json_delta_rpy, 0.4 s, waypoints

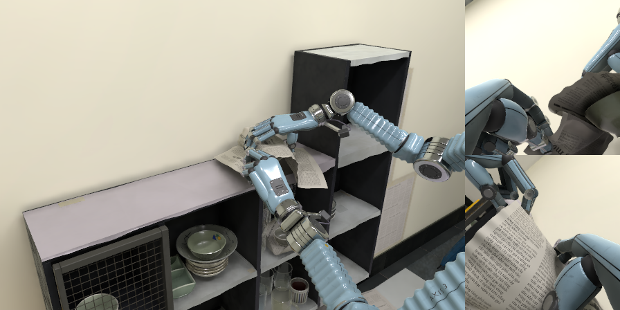R 660 -131 644, 30 3 -96, 60 78 20, 103, tips 16 28 127, 25 152 128, 6 143 128, -11 154 123, -28 146 106. L 628 2 658, 81 -37 -46, -44 12 -89, 0, tips 15 -81 125, 22 -91 127, 6 -90 127, -9 -65 58, -22 -63 51. Camera 122 753 1091, 56 -73 -40, -79 -61 1

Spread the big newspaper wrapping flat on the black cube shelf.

{"right": {"position": {"x": -0.6, "y": -1.7, "z": -15.4}, "rotation": {"roll": -9.9, "pitch": 4.8, "yaw": -0.8}, "grip": 0.82, "thumb": {"thumb_x": 0.0, "thumb_y": 5.7, "thumb_z": 1.1}, "index": {"index_x": -0.3, "index_y": -3.5, "index_z": 1.4}, "middle": {"middle_x": 0.0, "middle_y": -6.2, "middle_z": -0.2}, "ring": {"ring_x": 0.0, "ring_y": -0.2, "ring_z": 0.0}, "little": {"little_x": 0.2, "little_y": -1.5, "little_z": 0.8}}, "left": {"position": {"x": -0.7, "y": -0.6, "z": -20.1}, "rotation": {"roll": 2.4, "pitch": 5.4, "yaw": 0.0}, "thumb": {"thumb_x": 3.9, "thumb_y": -22.8, "thumb_z": -10.1}, "index": {"index_x": -0.6, "index_y": 13.6, "index_z": -4.7}, "middle": {"middle_x": -0.4, "middle_y": 11.6, "middle_z": -5.2}, "ring": {"ring_x": -0.8, "ring_y": 0.4, "ring_z": 0.6}, "little": {"little_x": 0.7, "little_y": 0.2, "little_z": 0.2}}}
